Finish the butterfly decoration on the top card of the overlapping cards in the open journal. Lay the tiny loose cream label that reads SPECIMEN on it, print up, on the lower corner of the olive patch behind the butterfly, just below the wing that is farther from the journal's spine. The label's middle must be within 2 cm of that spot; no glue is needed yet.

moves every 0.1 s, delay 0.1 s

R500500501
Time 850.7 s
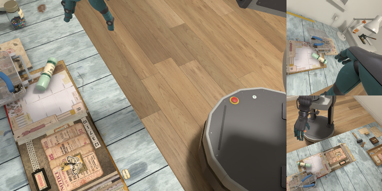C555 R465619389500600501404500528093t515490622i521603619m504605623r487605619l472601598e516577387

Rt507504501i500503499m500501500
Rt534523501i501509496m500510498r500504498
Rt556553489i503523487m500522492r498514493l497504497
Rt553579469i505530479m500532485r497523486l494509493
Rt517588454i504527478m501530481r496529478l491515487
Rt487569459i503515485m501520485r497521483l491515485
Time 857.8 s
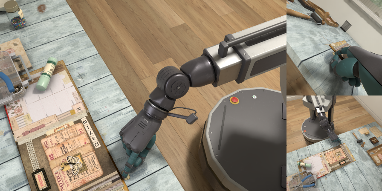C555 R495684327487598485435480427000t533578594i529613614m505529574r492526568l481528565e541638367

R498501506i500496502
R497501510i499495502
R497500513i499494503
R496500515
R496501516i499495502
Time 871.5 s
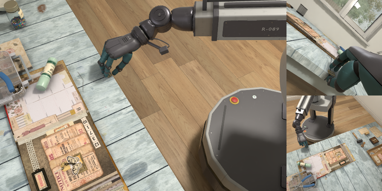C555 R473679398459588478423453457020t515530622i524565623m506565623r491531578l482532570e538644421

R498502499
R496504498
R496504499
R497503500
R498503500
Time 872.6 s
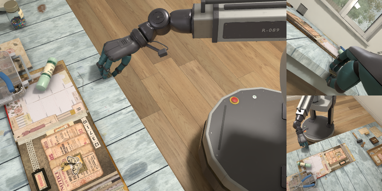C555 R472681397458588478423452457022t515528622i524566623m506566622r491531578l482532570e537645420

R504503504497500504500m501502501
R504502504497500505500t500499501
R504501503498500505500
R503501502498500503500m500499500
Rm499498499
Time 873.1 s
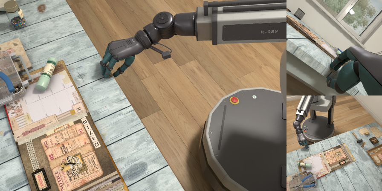C555 R473681398451583473427444460026t515528622i524568623m507569624r491531578l482532570e541650422

Ri500499500
R500500501500500500500
hold
Rm500499500
R499501501
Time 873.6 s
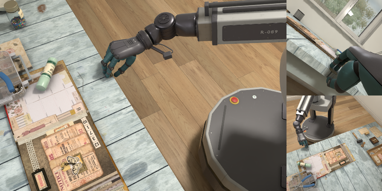C555 R474681399450582472428443461025t515528622i524568623m506568623r491531578l482532570e541651422

Rm500499500
hold
R500500501
R501501501500500501500
R501501502499500501500
R501500502499500501500i500499500
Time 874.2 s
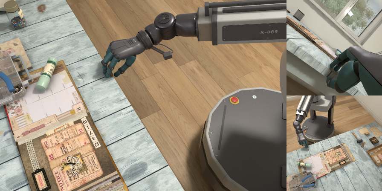C555 R474681399449581472429442461025t515528622i524568623m506568623r491531578l482532570e542651422

hold
hold
R499500500m500498500
R498500500499500502500m500498499
R498499500498500503500
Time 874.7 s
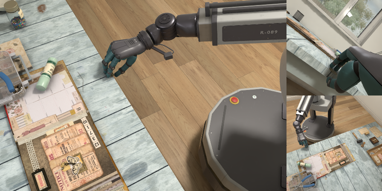C555 R474681399448580472429441461024t515528622i524567623m506567623r491531578l482532570e542651423

R499498501498500503500
R500498502497500505500m500501500
R502498503497500506500t500502500i500498500m500500501
R503499504497500505500t500506500i500495500m500497501
R503500503497500505500
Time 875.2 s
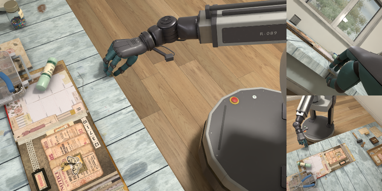C555 R474680399441574468435433464022t515528622i524566623m506566623r491531578l482532570e544654424

R501499502498500504500t501505498m500498499
R499499501t502515494i499492498m500493497r500499497l501499498
R499500500499500500500t500501500i500499500m500499500r500501500l501500500
Rr500501500
Rt499493503r500501501
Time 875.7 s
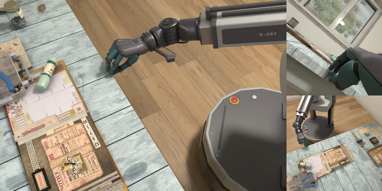C555 R475680399438571466438429466005t516539620i523559622m506560622r491531577l482532569e545657424

hold
Rl500500501
R498500500502500497500
R497500499504500494500
R496500499504500492500
R497500499504500492500
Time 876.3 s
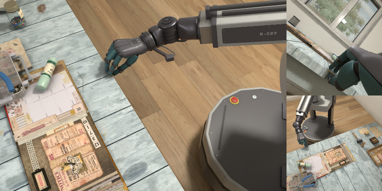C555 R474680399441574468435433464013t515534622i524561623m506562623r491532578l482532571e544655424

R498501500503500495500
R499501501501500498500
R500501501500500500500
R501501502499500502500
R502501502498500503500
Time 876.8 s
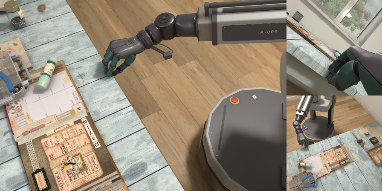C555 R474681399447580471430440461013t515534622i524561623m506562623r491532578l482532571e542651423

R502501502498501504500
R501501502m500499500
R500501501499500501500
R499500501
R499499501499500501500
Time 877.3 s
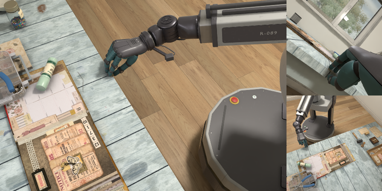C555 R474681399443576470433435464013t515534622i524561623m506562623r491532578l482532571e544654423

R499498500499500502500
R500498500499500502500
hold
hold
R499500501
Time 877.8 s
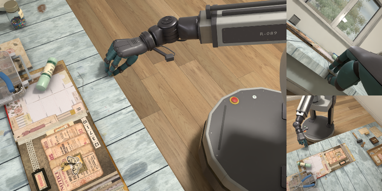C555 R474680399441574469435433464012t515534622i524561623m506561623r491532578l482532571e544654423

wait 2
R498500500501499497500
R497499499503499493500
R496499498505500491500
R496499499505500491500
R498500500504500493500
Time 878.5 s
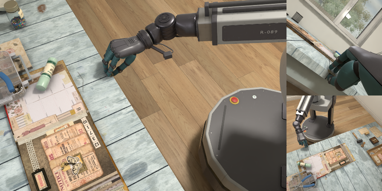C555 R473680399448580471430441461012t515534622i524561623m506561623r491532578l482532571e541650423

R499501500
R501502501499500502500
R502502502497500506500
R502502502496500506500
R502501503497501505500
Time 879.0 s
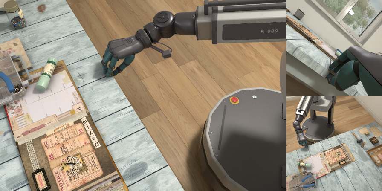C555 R473680399449582473428442460013t515534622i524561623m506562623r491532578l482532571e541650422

R502501503498501504500
R501501502498500503500
hold
hold
R501501501499500502500
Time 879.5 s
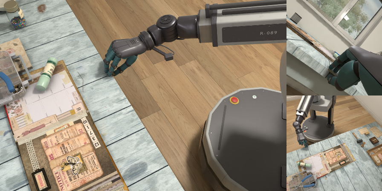C555 R474681399444577470432436463013t515534622i524561623m506562623r491532578l482532571e543653423

R502501502498500504500
R501501502497500504500
R501501502497500504500
hold
hold
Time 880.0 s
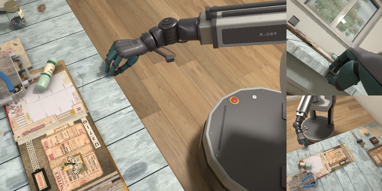C555 R475681400439572467436431466013t515534622i524561623m506562623r491532578l482532571e545657424

R499500500
R499499500500500501500
R499499500499500502500
R499499500498500503500
R498499500498500503500
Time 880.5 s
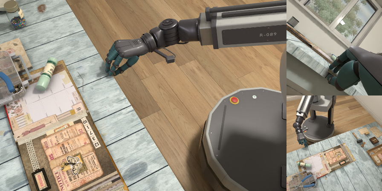C555 R475681399438571467438429466013t515534622i524561623m506561623r491532578l482532571e545657424

R498499501498500503500
R499498501498500503500
R500498500499500503500
R500499500
hold
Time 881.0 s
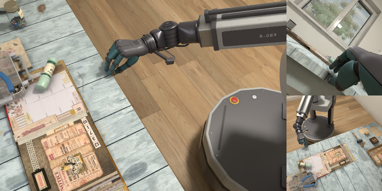C555 R474680399434566464442425468013t515534622i524561623m506561623r491532578l482532571e545660424

hold
hold
hold
hold
hold
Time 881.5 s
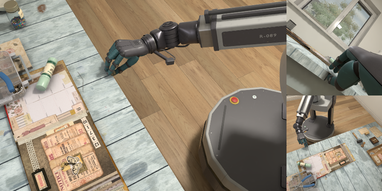C555 R474679399433565464443424468013t515534622i524561623m506561623r491532578l482532571e545660424

hold
hold
hold
R499499501
R499498501
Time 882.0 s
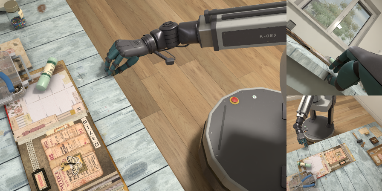C555 R474679399433566464443424468013t515534622i524561623m506561623r491532578l482532571e545660424

R500498501
R500498501
R500498501
R499498500499500500500
R499498500
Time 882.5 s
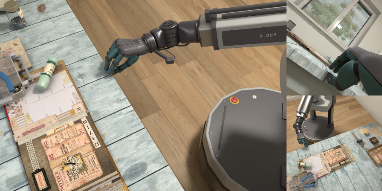C555 R474678399433566465443424468013t515534622i524561623m506561623r491532578l482532571e545659424

hold
R500500501
hold
hold
hold
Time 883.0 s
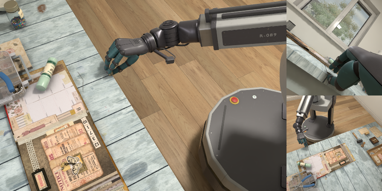C555 R474678399433565464443424469013t515534622i524561623m506561623r491532578l482532571e545659424

hold
hold
hold
hold
R499501501502500497500
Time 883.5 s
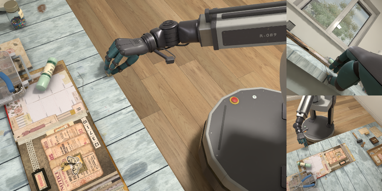C555 R474678399433565464443424469013t515534622i524561623m506561623r491532578l482532571e545659424

R499503501503500494500
R498503500504500492500
R498503500505500491500
R498502500505499491500
R498501500504500492500
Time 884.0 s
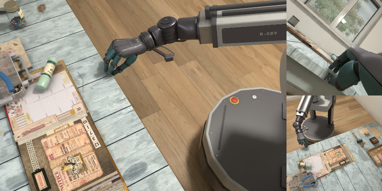C555 R474679399440573468436432465012t515534622i524561623m506561623r491532578l482532571e543654424

R498501500503500495500
R499501501501500498500
R500502502499500501500
R501502502499500502500
R502501502499500502500
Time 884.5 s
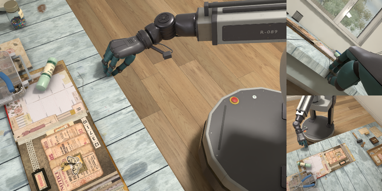C555 R473681399447580471430439462013t515534622i524562623m506562623r491532578l482532571e542652423

R502501502499500502500
R502501502499500502500
R501501502498500502500
hold
R500500500
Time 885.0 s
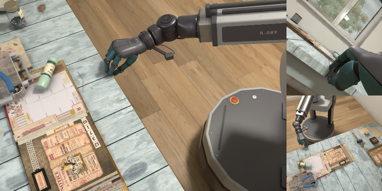C555 R474681400444577469433436463013t515534622i524562623m506562623r491532578l482532571e543654424

R500499500500500501500
R499499500499500502500
R499498501
R499498501499500502500
hold
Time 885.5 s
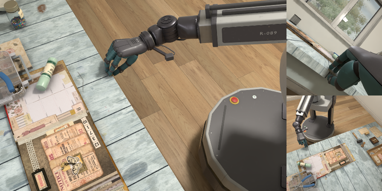C555 R474680400442575468434434464013t515534622i524561623m506561623r491532578l482532571e544654424

hold
hold
R498500499502500496500
R496500498504500493500
R495499498505500490500
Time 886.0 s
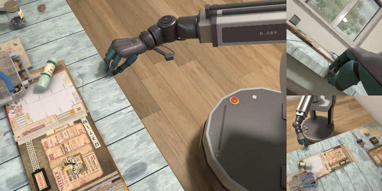C555 R474680399443576469434435463013t515534622i524561623m506561623r491532578l482532571e543654424

R496498499505500489500
R498500500504500493500
hold
R501502501498500503500
R502502502496500507500
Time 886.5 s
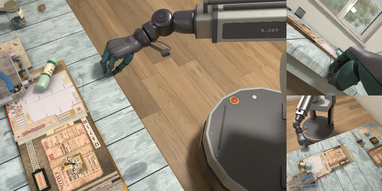C555 R473680399454585475426447459013t515534622i524561623m506561623r491532578l482532571e539647422

R502502503496500507500
R502502503497501505500
R502501503498501504500
R502501503498500504500
R502502502497499504500
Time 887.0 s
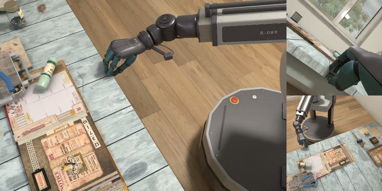C555 R474681399445578471432437463013t515534622i524562623m506562623r491532578l482532571e543653423

R501502501497500505500
R500501501
R500500501499500501500
R500500501499500501500
R500499501499500502500
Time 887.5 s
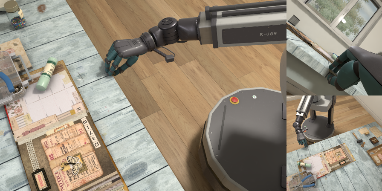C555 R474681400440573468436432465013t515534622i524562623m506562623r491532578l482532571e544656424

R500499500498500503500
R500499501497500505500
R501499501496499507500
R501499502495500508500
R501500502495500508500
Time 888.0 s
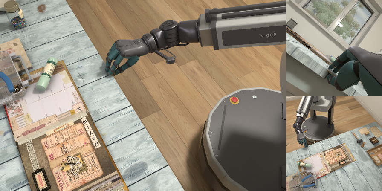C555 R475680400434566464442425468013t515534622i524561623m506561623r491532578l482532571e545660425

R501499502496500507500
R500500502498500504500
hold
hold
hold
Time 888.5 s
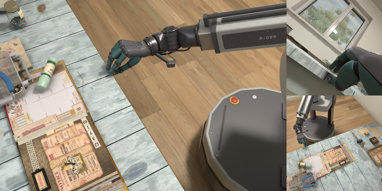C555 R475680400428557461450418472013t515534622i524561623m506561623r491532578l482532571e546665425

R500499500
Rt500502500i500498500m500498500
R499499501t500505500i500495499m500495500
Ri500495499m500495500
Rt500505500i500495499m500495500
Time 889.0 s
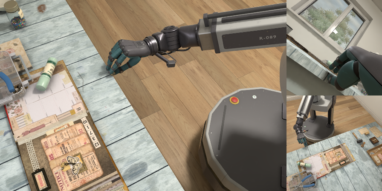C555 R475679400428557461450418472009t515535622i524560622m506559623r491532578l482532571e546664425

Rt500505500i500495499m500495500
Ri500495499m500495500
Ri500498500m500498500
Rt502517492i498493497m499492495r500499498l501500499
Rt505533480i496485494m498484490r500499496l502499497
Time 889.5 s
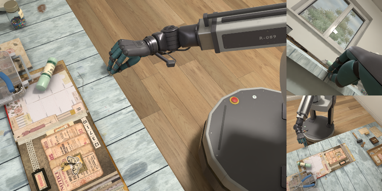C555 R475679400428557461450418472000t515540623i524553621m506553624r491532578l482532571e546664425

Rt508541468i494479489m498478484l502499496
Rt508539470m498478485r500499496l502499496
Rt507542469i491479489m496475485r500499496l502499496
R500499501m497476486r500499496l501499496
R500498501i493478488m497476485r500499496l501499496
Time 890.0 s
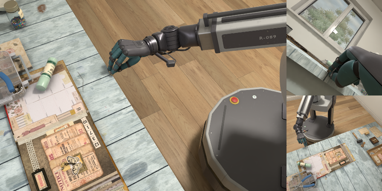C555 R475679400428557461450418472000t515543621i524552620m506552622r492530574l483530565e546664425

R499497500t508542469r500499496l501500497
R499496500r500499496l501500497
R497495499500500499500
R495495498501500497500i493479489r500499496l500501498
R492495497503500495500
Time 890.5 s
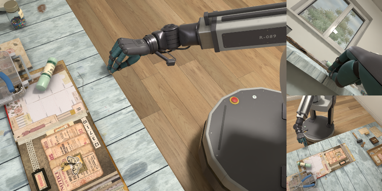C555 R475677400428558461450418472000t515543621i524551620m507552623r492529569l484530560e546662425

R490494495503500494500t509542469r500500496l500501499
R489494494503500494500r500500496l500501498
R490495495503500495500
R493497498502500497500
hold
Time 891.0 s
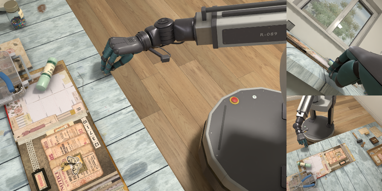C555 R470675397434566464442425468000t515543621i524552620m507552623r492529565l483531557e540655423

hold
hold
R500498494500500499500
R499496486501500498500
R497493474502500496500
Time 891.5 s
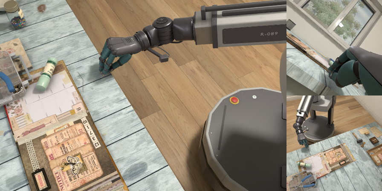C555 R469674395436569465440427467000t515543621i524552620m507552623r492528564l483531556e540654422

R496491464503500495500
R496491458502500495500
R496491456502500495500m497476483l501500501
R497493456503500496500
R497494454502500496500
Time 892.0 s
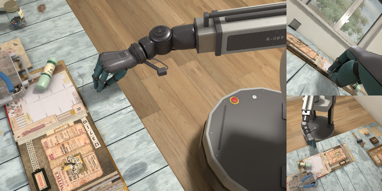C555 R467670373443576469433435464000t515543621i524552620m506552623r492528564l483531556e537646405

R496496455502500495500
R496496455502500495500
R496497455502500495500
R496499455503500495500
R496500455503500495500
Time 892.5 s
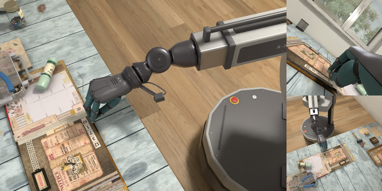C555 R465668348450582473428443461000t515543621i524552620m506551623r492528564l483531556e533640383

R496501455502499495500
R495503459501499496500
R496504463501500498500
R496505470
R497506478
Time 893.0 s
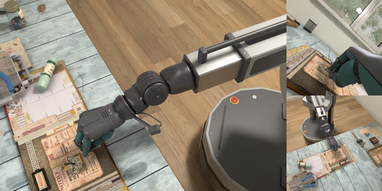C555 R463670326456586476424450458000t515543621i524552620m506551623r492528564l483531556e528638362

R497507487
R498506494
R499505499
R499503501
R499502501
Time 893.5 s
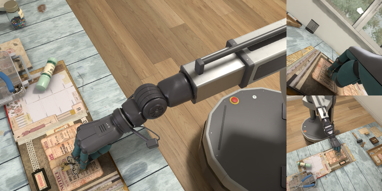C555 R462673319455586476424450458000t515543621i524552620m506551623r492528564l483531556e526641356

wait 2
R500499501
hold
R500501502
R501502502t506533479i495484492m498481488
R500500501t502512495i498494498m499493497
